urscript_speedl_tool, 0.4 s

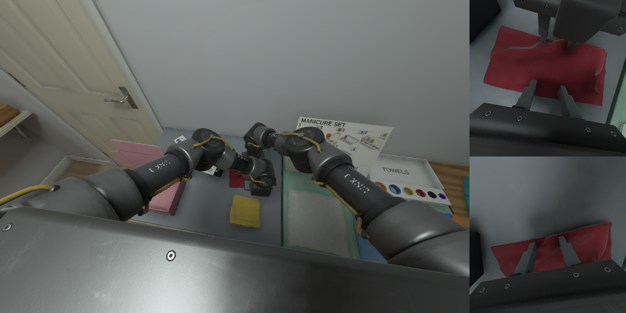R 91 758 445, 0 100 7, 100 0 5, 44. L 96 757 344, -2 87 49, 100 0 5, 44. Base. Head 8 56. Camera 783, 0 83 56, 100 0 0

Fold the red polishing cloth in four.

speedl(in_tool([-0.001, 0.001, 0.020, 0.00, 0.00, 0.00]), a=5) # right
rq_move(153) # right
speedl(in_tool([-0.010, 0.000, 0.015, 0.00, 0.00, 0.00]), a=5) # left
rq_move(154) # left
set_base([0.000, 0.000, 0.000])
set_head([0.00, 0.00])
